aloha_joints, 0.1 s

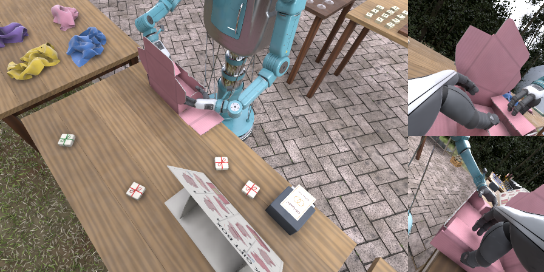R joints 29 25 -34 92 69 -75 -57, 422 -94 858, 0 10 -100, 4 99 10, 50, tips 15 14 125, 21 79 125, 4 79 126. L joints 6 12 -3 69 111 -60 -31, 427 110 853, -6 -99 -14, -99 8 -11, 64, tips 29 -10 125, 22 -88 126, 10 -89 125. Torso joints 366. Base. Camera 920 717 1669, -39 -39 -83, -75 65 4
[0.109, 0.202, -0.047, 1.209, 1.939, -1.041, -0.540, 0.66, 0.029, -0.010, 0.125, 0.022, -0.088, 0.126, 0.010, -0.089, 0.125, 0.512, 0.429, -0.594, 1.603, 1.202, -1.309, -1.001, 0.52, 0.015, 0.014, 0.125, 0.021, 0.079, 0.125, 0.004, 0.079, 0.126, 0.366, 0.000, 0.000, 0.000]

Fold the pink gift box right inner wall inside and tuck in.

[0.120, 0.195, -0.043, 1.149, 1.944, -1.055, -0.560, 0.70, 0.015, -0.006, 0.125, 0.021, -0.087, 0.125, 0.005, -0.088, 0.126, 0.501, 0.403, -0.602, 1.539, 1.201, -1.265, -1.059, 0.43, 0.015, 0.018, 0.125, 0.021, 0.074, 0.125, 0.004, 0.074, 0.126, 0.366, 0.000, 0.000, 0.000]
